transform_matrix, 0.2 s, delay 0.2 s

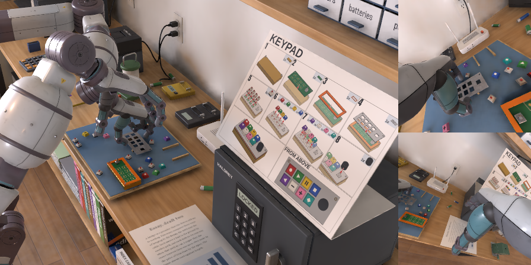R 498 -546 340, 0 0 -100, 100 0 0, 119, tips 21 -14 152, 30 130 154, 6 130 155. L 603 -216 44, -1 1 -100, -99 -15 1, 37, tips 23 -19 142, 23 -97 144, 8 -54 93. Camera 243 -1536 1018, 34 75 -57, 92 -40 1
right matrix: 0.000 1.000 0.000 0.498 1.000 0.000 0.000 -0.546 0.000 0.000 -1.000 0.340; gripper: 0.119; thumb: 0.021 -0.014 0.152; index: 0.030 0.130 0.154; middle: 0.006 0.130 0.155
left matrix: 0.146 -0.989 -0.008 0.603 -0.989 -0.146 0.006 -0.216 -0.007 0.007 -1.000 0.044; gripper: 0.037; thumb: 0.023 -0.019 0.142; index: 0.023 -0.097 0.144; middle: 0.008 -0.054 0.093

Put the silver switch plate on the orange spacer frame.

left matrix: 0.146 -0.989 -0.007 0.603 -0.989 -0.146 0.005 -0.216 -0.006 0.006 -1.000 0.030; thumb: 0.023 -0.019 0.141; middle: 0.008 -0.055 0.093
